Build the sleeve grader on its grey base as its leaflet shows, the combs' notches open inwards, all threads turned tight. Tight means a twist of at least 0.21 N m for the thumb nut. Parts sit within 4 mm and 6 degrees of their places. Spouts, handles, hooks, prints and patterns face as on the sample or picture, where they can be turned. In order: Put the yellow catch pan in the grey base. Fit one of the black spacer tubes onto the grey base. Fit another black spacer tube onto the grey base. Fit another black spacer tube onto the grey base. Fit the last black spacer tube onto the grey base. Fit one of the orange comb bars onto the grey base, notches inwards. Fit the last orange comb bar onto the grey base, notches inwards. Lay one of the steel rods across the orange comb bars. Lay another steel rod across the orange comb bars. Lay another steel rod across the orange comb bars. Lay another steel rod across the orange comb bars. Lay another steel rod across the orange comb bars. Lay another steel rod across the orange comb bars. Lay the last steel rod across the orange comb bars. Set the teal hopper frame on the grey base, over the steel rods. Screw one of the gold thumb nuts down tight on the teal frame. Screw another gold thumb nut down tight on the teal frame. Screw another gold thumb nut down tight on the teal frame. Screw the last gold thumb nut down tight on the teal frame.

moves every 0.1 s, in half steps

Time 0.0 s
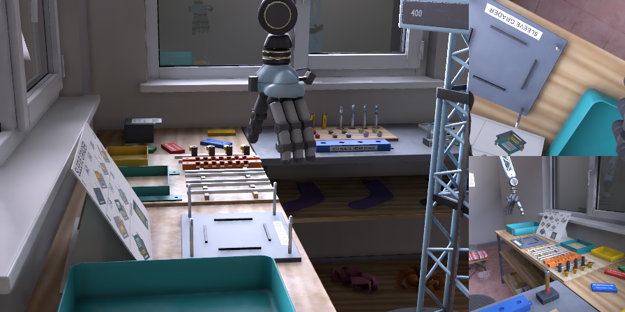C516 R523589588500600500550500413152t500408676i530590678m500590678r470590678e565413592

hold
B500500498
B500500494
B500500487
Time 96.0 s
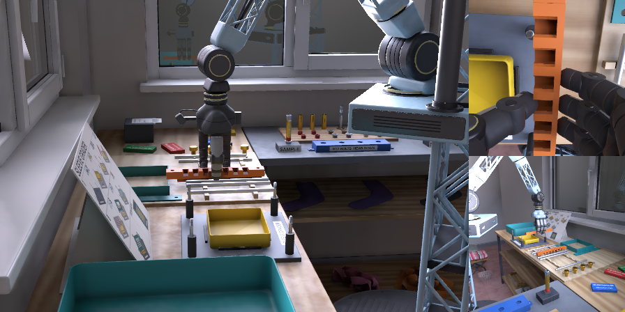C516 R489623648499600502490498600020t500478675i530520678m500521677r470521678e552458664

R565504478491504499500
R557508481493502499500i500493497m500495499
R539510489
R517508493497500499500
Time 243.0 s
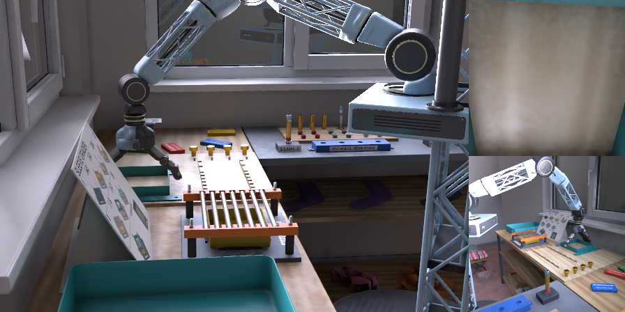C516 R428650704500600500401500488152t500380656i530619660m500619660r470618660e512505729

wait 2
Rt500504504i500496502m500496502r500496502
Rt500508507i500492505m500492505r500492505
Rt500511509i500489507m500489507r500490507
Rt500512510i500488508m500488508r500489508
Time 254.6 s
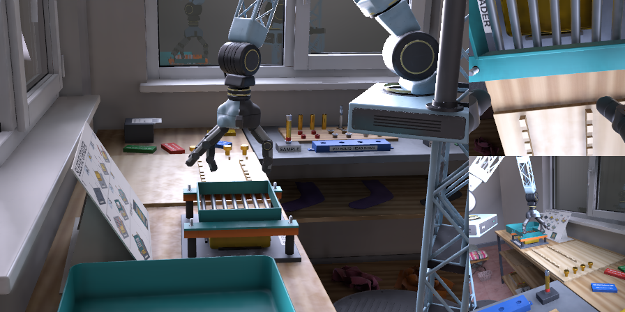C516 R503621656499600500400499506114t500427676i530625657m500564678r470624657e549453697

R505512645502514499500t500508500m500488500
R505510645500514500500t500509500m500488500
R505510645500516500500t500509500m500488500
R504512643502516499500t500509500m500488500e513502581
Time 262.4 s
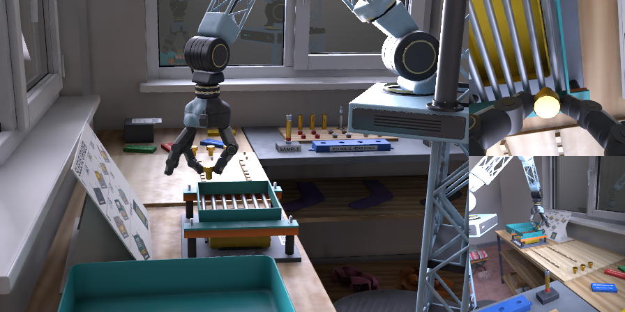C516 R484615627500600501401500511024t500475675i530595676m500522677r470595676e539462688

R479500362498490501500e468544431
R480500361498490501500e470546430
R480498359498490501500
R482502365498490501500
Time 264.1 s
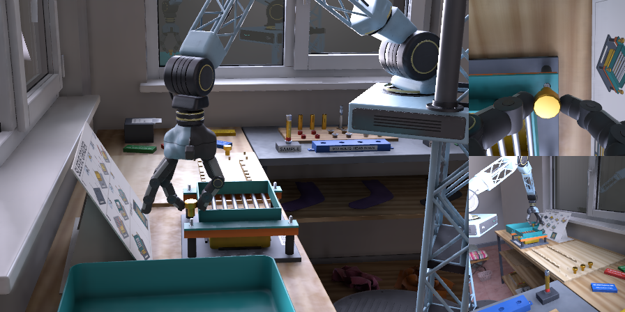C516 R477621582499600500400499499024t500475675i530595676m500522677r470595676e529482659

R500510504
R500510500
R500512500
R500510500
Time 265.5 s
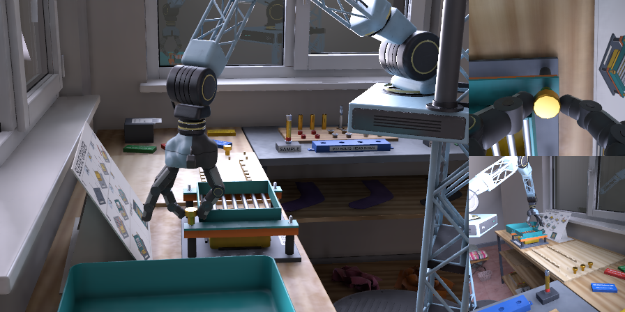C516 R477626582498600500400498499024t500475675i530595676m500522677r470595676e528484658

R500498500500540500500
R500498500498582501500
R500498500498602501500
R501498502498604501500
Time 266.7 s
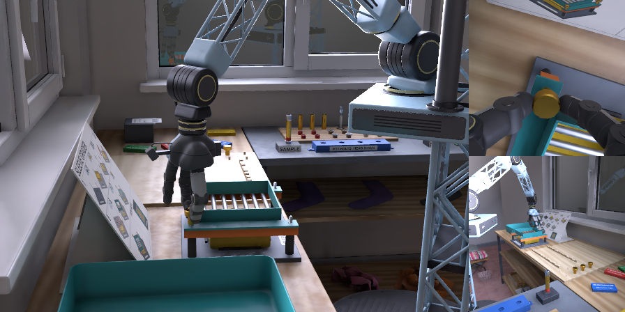C516 R477626582498600501464499593024t500475676i530595676m500521677r470595676e538480645

R499502498500492496500t500503499m500495499
R499500498500470496500t500499500m500501500
R499502498499446498500
R498502501500430500500t500499500
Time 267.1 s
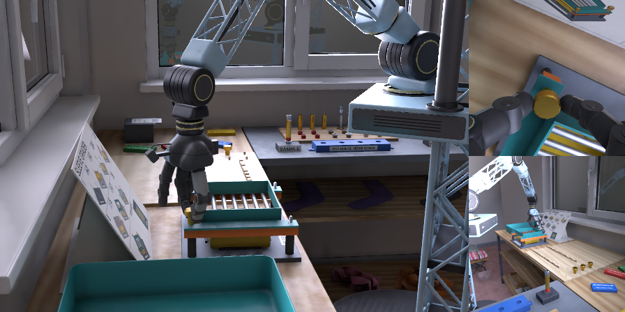C516 R477626582500600500447500585027t500473676i530595676m500524678r470595676e536481648

R501502497500432500500t500499500m500500499
R507500474500456500500t500498500m500501500
R514498454500482500500t500498500e494516485
R518498471t500499500e501506491
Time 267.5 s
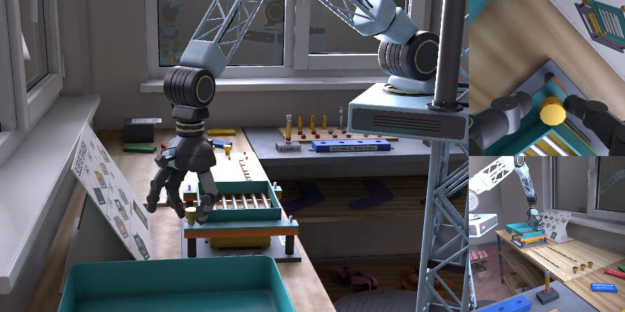C516 R478626578499600501423499563036t500472676i530595676m500531679r470595676e533483648

R522500506m500493498e505490507
R528502536m500488497e509478518
R529502540m500485497e508476520
R502502542m500483496e497486525
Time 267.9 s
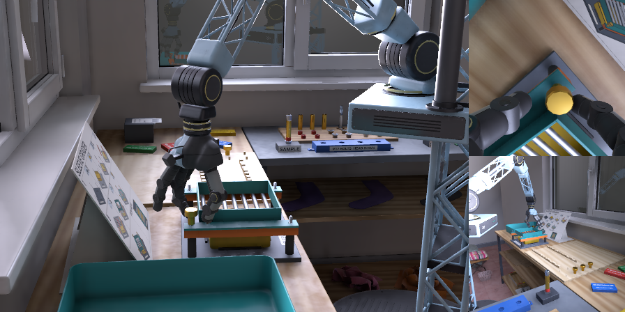C516 R481626582499600501422499563039t500471676i530594676m500533679r470595676e534480651

R466500544m500483496
R453500521
R461500488i500513493m500502501r500513493
R457502468i500514493m500507502r500515492
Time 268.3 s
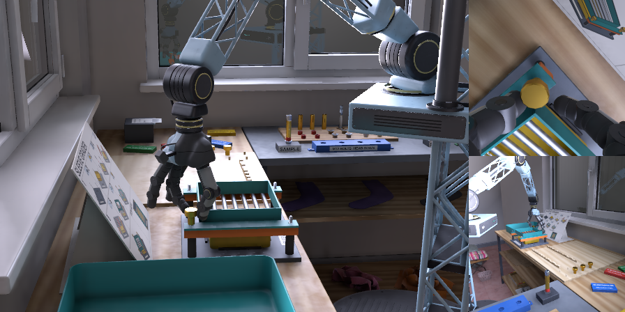C516 R476626585500600500422500563030t500465677i530597675m500518675r470597675e532482653

R457504468t500508498m500508502
R498502464t500510498i500506497r500505497
R549500456t500511498
R560498473t500508498
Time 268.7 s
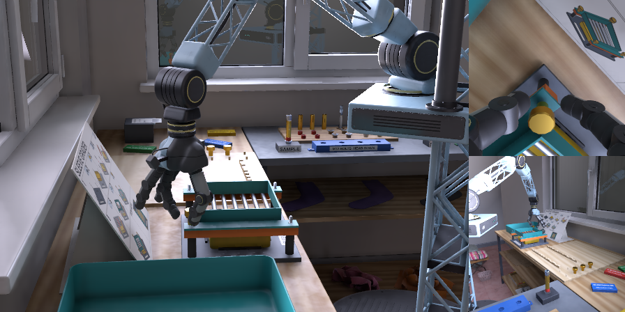C516 R475626578500600500423500563031t500471676i530609669m500525677r470609669e532485649

R541498511t500501500i500507495r500508495
R530502537t500498501i500508495m500494499r500508494
R530502542t500497501m500489499
R501502540m500488498r500503497
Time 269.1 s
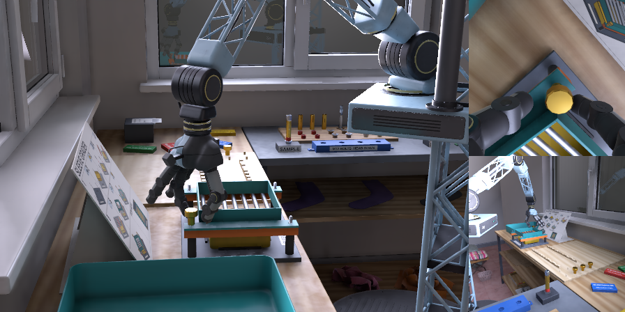C516 R481626582499600501423499563038t500472676i530617663m500533679r470614666e535480650

R465502542i500501499m500488498r500504497
R452500520m500494498r500507494
R459500489i500503497m500501500r500508493e476528503
R458500470i500502498m500504500r500508493e477534492
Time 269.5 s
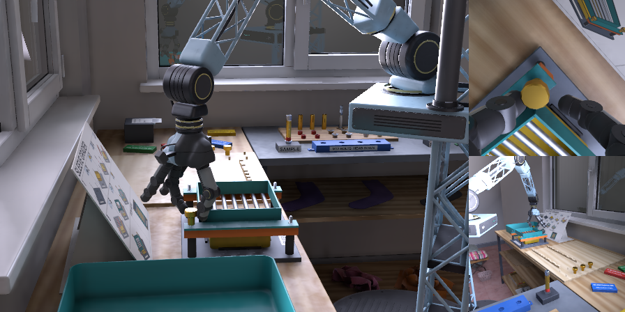C516 R476626585500600500422500563035t500465677i530616665m500523677r470616665e532482653

R458502470t500507499i500506495m500504501r500509492e483532485
R500502463t500510498i500506495r500508493
R548502454t500511498r500505496
R559500474i500503498r500505496
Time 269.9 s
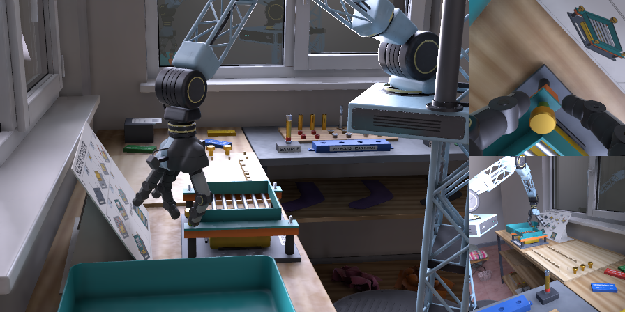C516 R475626577500600501423500563032t500471676i530618663m500527678r470620661e532485649

R539498512t500501500i500503497
R528500538t500498500i500505496m500493499r500501499
R530500542m500489498r500501499
R501500540m500487497
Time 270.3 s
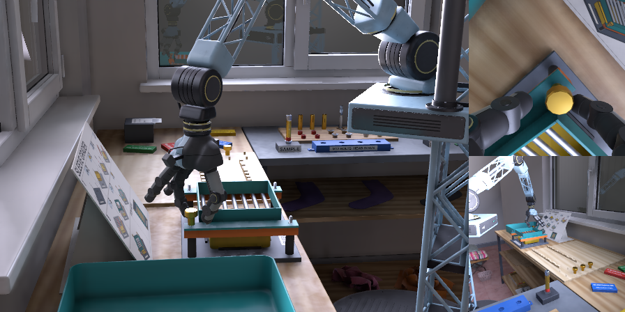C516 R481626582499600501423499563039t500472676i530622659m500534679r470622660e535480650

R465502542m500488497r500502498
R450500520
R459500489i500501499m500501500r500503497
R458500470m500504501r500504496
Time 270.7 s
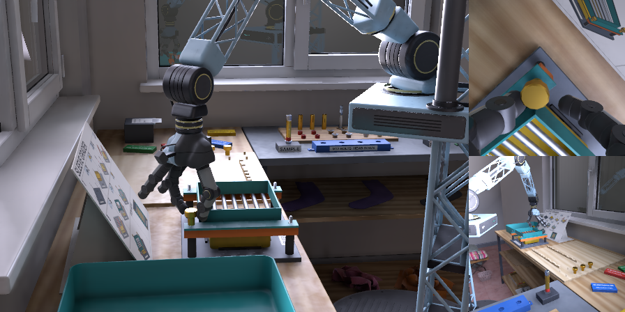C516 R476626585500600500422500563035t500465677i530623658m500523677r470621660e532482653

R459502469t500507499
R500502463t500510498e499516481
R548502454t500511498
R559500474
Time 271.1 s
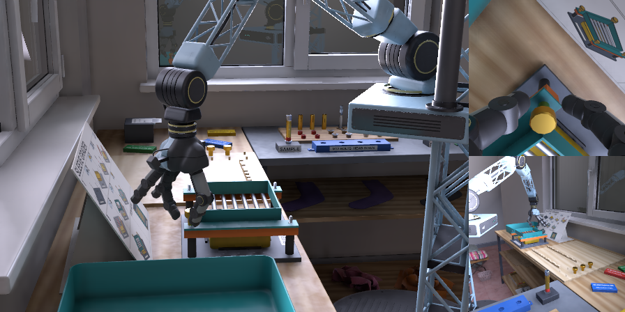C516 R475627577500600501423500563032t500471676i530624657m500527678r470621660e531485649

R539498512t500501500r500505496
R528500538t500498501m500493499
R528500543m500488498r500503497
R499500541m500487498
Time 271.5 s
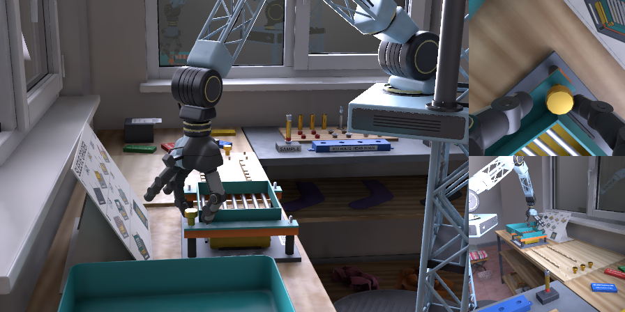C516 R481626582499600501423499563039t500472676i530624657m500534679r470625657e535480651

R465502542m500487498
R450502520t500499500m500493499
R459500489m500501500
R458500470t500503499m500504500
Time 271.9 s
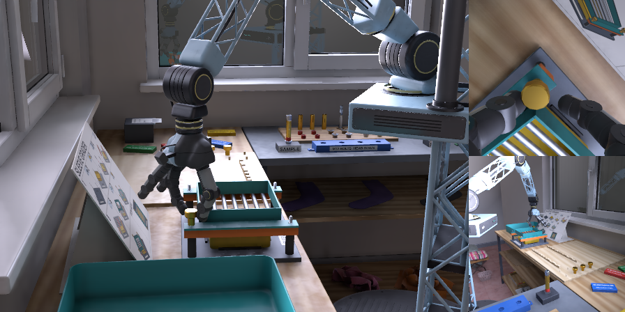C516 R476626585500600500422500563035t500465677i530624657m500523678r470625657e532482653

R459502469t500507498
R500502463t500510498
R548500454t500511498
R559498474e521482487
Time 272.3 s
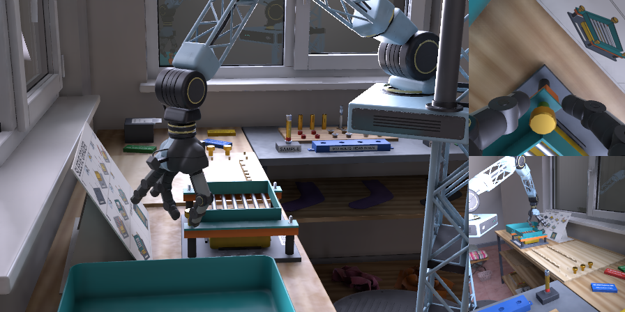C516 R475627577500600501423500563032t500471676i530624657m500527678r470625657e532485648

R539498512t500501500e513478510
R528502538t500498500m500493499e506476521
R529502540m500489499e508476520
R501500540499500498500m500487498
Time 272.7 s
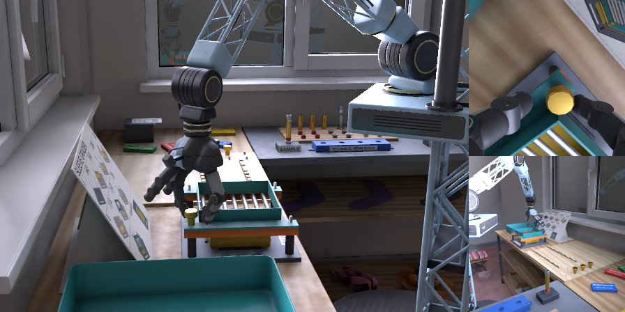C516 R482626582499600501423499563040t500472676i530624657m500535679r470625657e534480651

R466502544m500487497
R449500523m500492498
R459500489m500501500
R458500470t500503500m500504501
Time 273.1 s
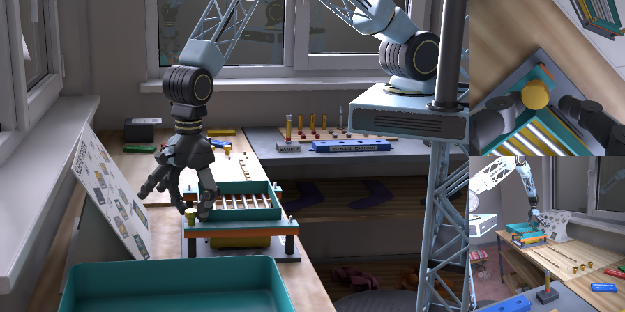C516 R476626585500600500422500563035t500465677i530624657m500523677r470625657e531482653

R456502472t500507499
R488502481t500509499
R526500485t500511498
R534500488t500510498
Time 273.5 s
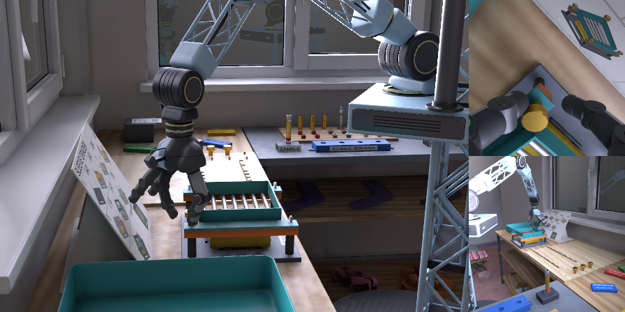C516 R473627580500600500423500563034t500470676i530624657m500527678r470625657e531485651

R519500492t500507498
Rt500499500
hold
Rt500496501
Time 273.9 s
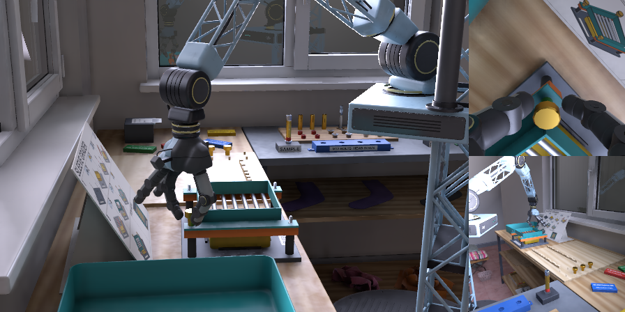C516 R475627579500600500423500563030t500473675i530624657m500527678r470625657e532485650

hold
R504498498
R513498484
R523498471
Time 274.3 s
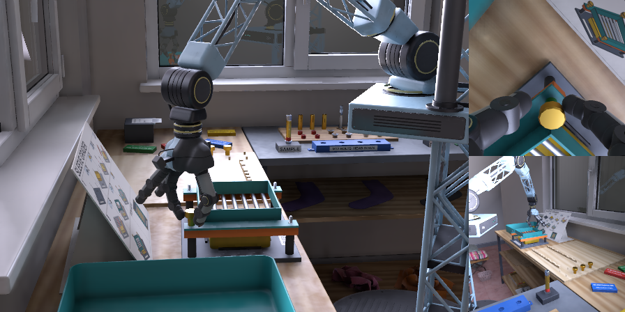C516 R476627578500600500423500563032t500471676i530624657m500527678r470625657e532484649

R526500489
R526500517
R528500538m500491498
R529500540m500487498
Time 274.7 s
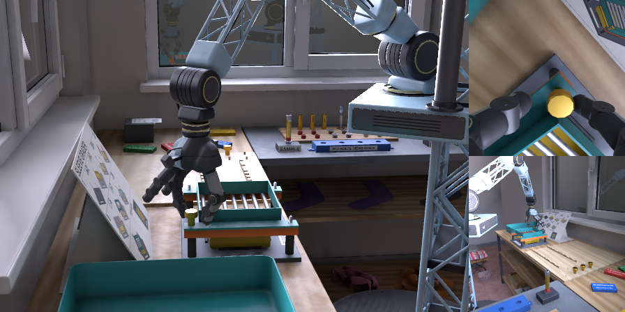C516 R481626581499600500422499563042t500471676i530624657m500536679r470625657e534481649

R500500543m500485497
R466502544m500485497e479504532
R452500520m500492498
R460500486m500502501
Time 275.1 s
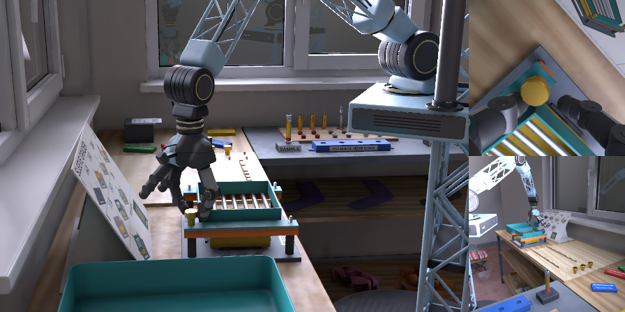C516 R477626586500600500422500563032t500466677i530624657m500521676r470625657e532481654

R459500469m500505501
R459502469t500507499
R500502463t500509498
R548500454t500510498
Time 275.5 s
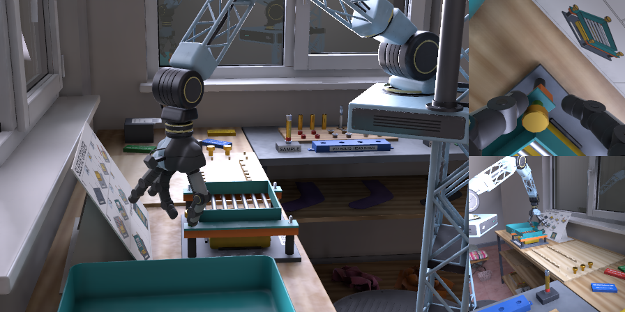C516 R474627579501600500423500563034t500470676i530624657m500526678r470625657e530486650

R561498475
R539498512t500501500
R530502537t500499500
R529502540t500498500m500488498
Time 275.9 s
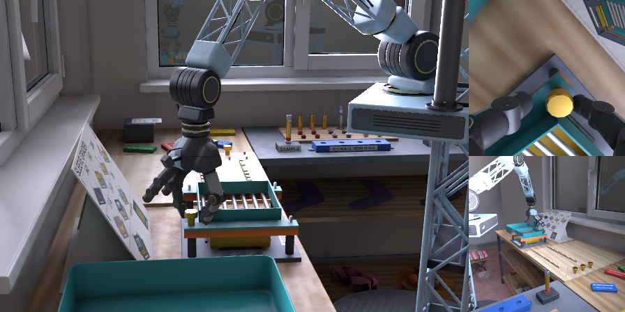C516 R481627581499600500422499563040t500472676i530624657m500536679r470625657e534481649

R499500541m500486498e493490531
R465500542m500486497
R451500522m500493499
R459500489m500501500
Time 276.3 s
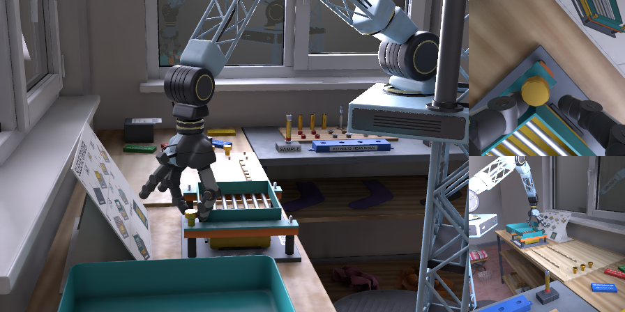C516 R477627587500600500422500563031t500468676i530624657m500522677r470625657e532481654

R459500469m500504501
R459502469t500506499
R500502463t500509499m500503501
R548500454t500510499
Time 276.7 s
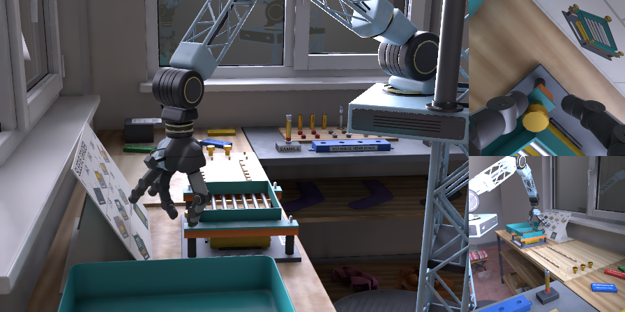C516 R474627579500600500423500563034t500469676i530624657m500526678r470625657e530486650

R560500473t500507499
R539500512t500501500
R528502538t500499500m500492498
R530502542t500498500m500488497
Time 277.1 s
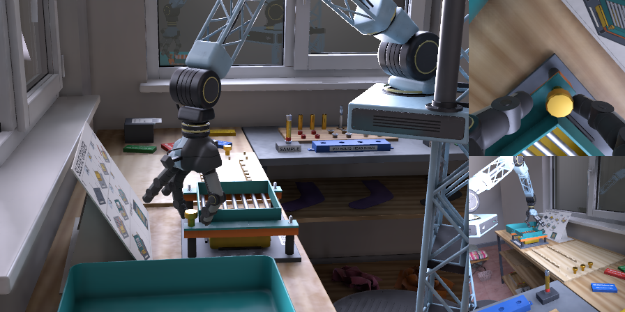C516 R481627581499600500422499563040t500472676i530624657m500536680r470625657e534482649

R501500540m500486497e492488529
R465500542m500487497e479504532
R450500520m500493499
R459502489m500501501
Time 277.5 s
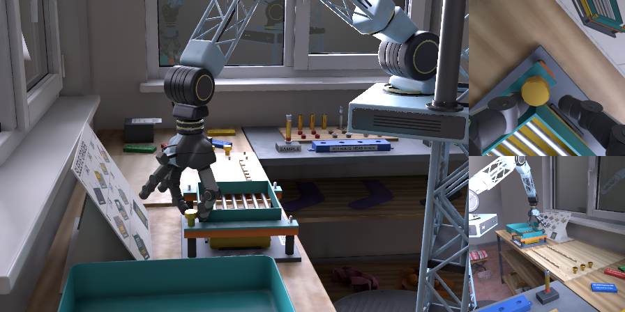C516 R477627587500600500422500563031t500469676i530624657m500523677r470625657e532481654

R459500469m500504501
R459502469t500506499
R499502461t500508498
R548500454t500510498
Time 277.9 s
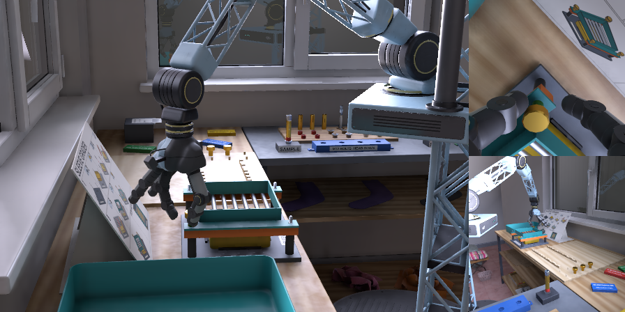C516 R474627579500600500423500563034t500469676i530624657m500527678r470625657e530486650

R559498476
R538498513t500501500
R528502538
R531502544m500489498
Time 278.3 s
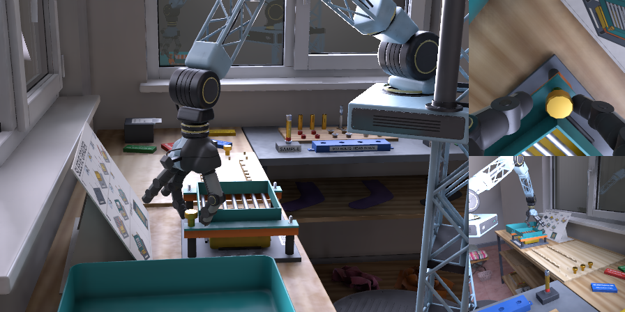C516 R481627581499600500422499563040t500472675i530624657m500536679r470625657e534482649

R502498542t500498501m500487498e493488531
R467500541m500487498
R450500520t500499500m500494499
R459500489m500501500
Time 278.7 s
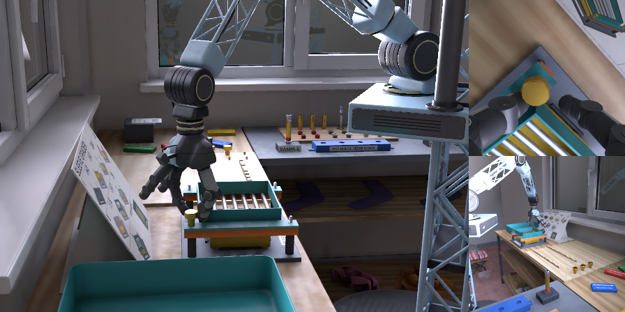C516 R477627587500600500422500563031t500469676i530624657m500523677r470625657e532481654

R458500470m500504500
R456500470t500506499m500504501
R495502487t500509498
R538498502501496502500t500511498
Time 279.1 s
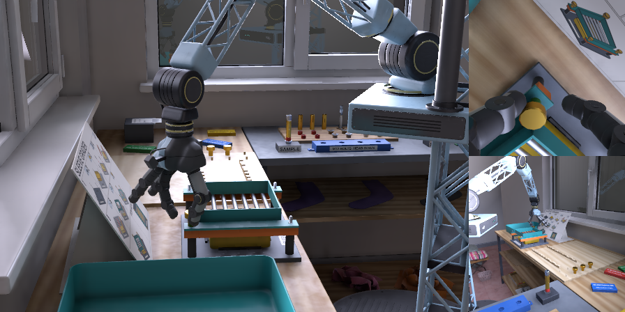C516 R472627581500600500422500563038t500465677i530624657m500527678r470625657e530486651

R543498506501462502500t500510498
R520498503500426500500t500508499
R500502500499404498500t500501500e468516539
R498502501499408498500t500498501
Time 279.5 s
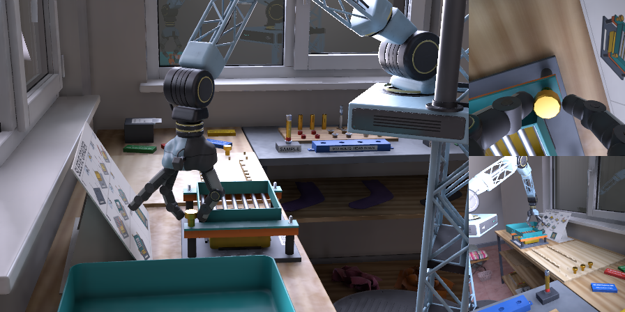C516 R477627582500600501403500525030t500474675i530624657m500527678r470625657e529484655

R499500503500440500500t500497501
R500498500500476500500t500497501
Rt500498500
hold
R501500502
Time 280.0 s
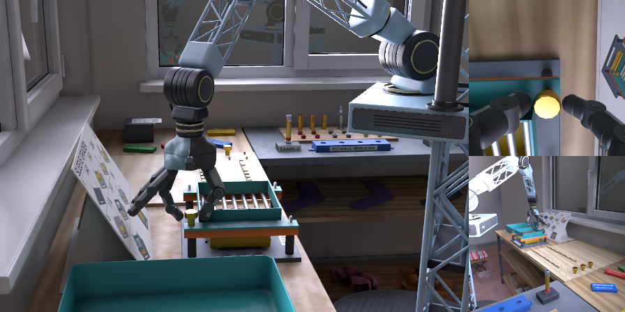C516 R477627582500600500400500499033t500471676i530624657m500527678r470625657e526486658

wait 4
Rt500504500m500496500
Rt500505500m500494500
Rt500505500
R503500501t500505500m500499500
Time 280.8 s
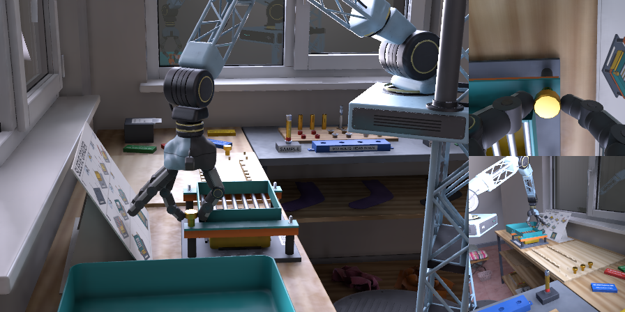C516 R477627582500600500400500499027t500474676i530624657m500524679r470625657e527486658

R503500501t500504498m500492497r500499501
Rt500513495i500495504m500478491r500494505
Rt500521491i500493506m500464483r500493506
Rt500523490i500493506m500461481r500492506
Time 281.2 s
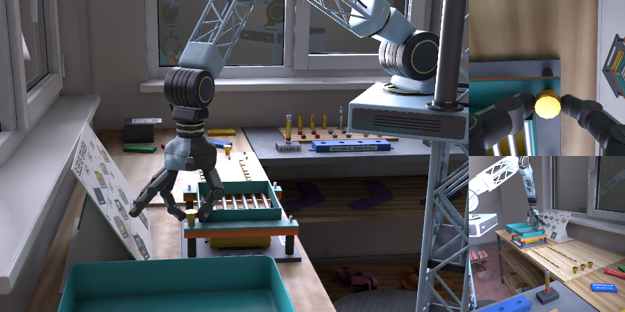C516 R477627582500600500400500499024t500476675i530622659m500523678r470622659e527486658

Ri500492506m500462482r500492506
Ri500492506r500492506
R501498502500508500500i500492506r500492505
R503498501500522500500i500492505r500492505
